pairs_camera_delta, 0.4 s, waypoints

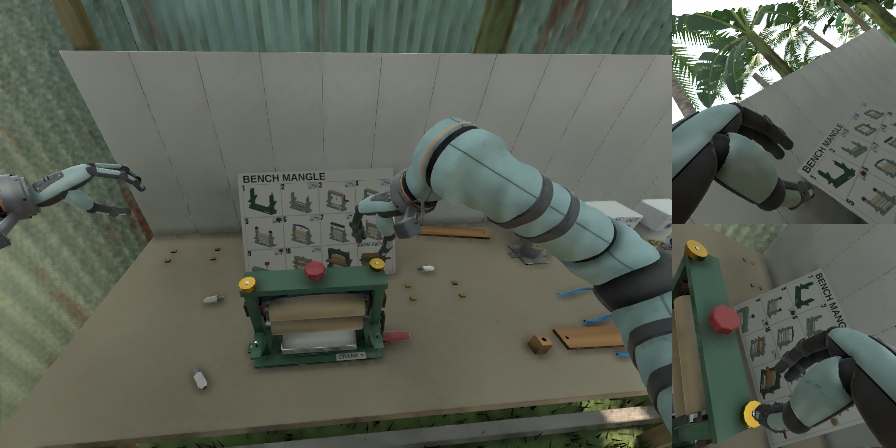R 61 34 438, 3 79 61, -67 -44 60, 36, tips 13 16 104, 18 64 105, 3 66 105. L -370 -46 462, 52 30 80, -47 88 -3, 36, tips 13 -15 104, 18 -64 105, 3 -63 105. Base. Camera 577, 1 -81 -58

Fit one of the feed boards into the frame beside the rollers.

R: position x=+79 y=+45 z=+24 rotation rx=-3.2 ry=-4.5 rz=+17.9 grip=+4 thumb thumb_x=+0 thumb_y=-3 thumb_z=+0 index index_x=+0 index_y=+2 index_z=+0 middle middle_x=+0 middle_y=+0 middle_z=+0 | L: position x=+0 y=+0 z=+0 grip=-1 thumb thumb_x=+0 thumb_y=+0 thumb_z=+0 index index_x=-1 index_y=+0 index_z=+0 middle middle_x=+0 middle_y=+0 middle_z=+0 | base forward=+0 left=+0 turn_left=+0.0
